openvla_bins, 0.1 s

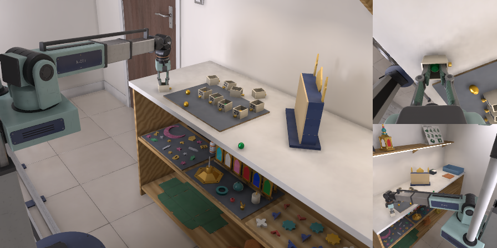R -120 -208 1930, -1 87 49, 98 -8 16, 22. Base. Camera 801, 1 -87 -49

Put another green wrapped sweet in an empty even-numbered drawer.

128 126 127 128 128 128 46 128 128 128
